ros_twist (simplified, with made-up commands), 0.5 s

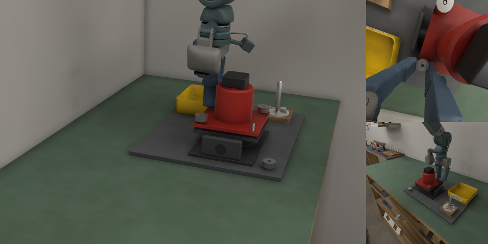R 654 81 88, 0 0 -100, -34 94 0, 24. Camera 40 1086 488, 53 -77 -36, -82 -58 4

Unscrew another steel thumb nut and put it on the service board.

twist: {linear: {x: 0.018, y: -0.006, z: 0.000}, angular: {x: 0.00, y: 0.00, z: -1.34}}
gripper: {position: 0.034}
